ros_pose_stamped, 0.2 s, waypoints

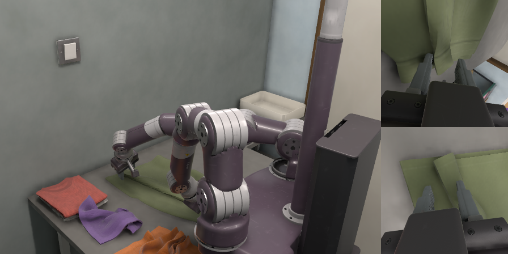R 671 -60 823, 35 -35 -87, -19 -93 31, 40. L 277 -98 824, -17 -65 -74, -17 -72 67, 40. Base. Camera -349 848 1667, 55 -71 -43, -78 -62 2
right_pose: {position: {x: 0.6710, y: -0.0602, z: 0.8226}, orientation: {x: 0.965, y: -0.062, z: 0.190, w: 0.172}}
right_gripper: {position: 0.0401}
left_pose: {position: {x: 0.2768, y: -0.0975, z: 0.8243}, orientation: {x: 0.927, y: -0.109, z: -0.051, w: 0.356}}
left_gripper: {position: 0.0404}
base: {forward: 0.0000, left: 0.0000, turn_left: 0.000}

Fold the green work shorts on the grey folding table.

right_pose: {position: {x: 0.6733, y: -0.0431, z: 0.8265}, orientation: {x: 0.965, y: -0.065, z: 0.195, w: 0.160}}
right_gripper: {position: 0.0431}
left_pose: {position: {x: 0.2796, y: -0.0876, z: 0.8296}, orientation: {x: 0.926, y: -0.113, z: -0.053, w: 0.356}}
left_gripper: {position: 0.0434}
